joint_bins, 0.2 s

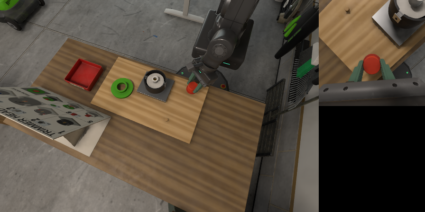R joints 4 30 135 -88 10 123, 394 -63 69, 24 -19 -95, -64 -77 -1, 39. Torso joints 510. Camera 736 -64 676, -31 -16 -94, -37 93 -3

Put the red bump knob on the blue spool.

122 118 120 209 135 48 71 128
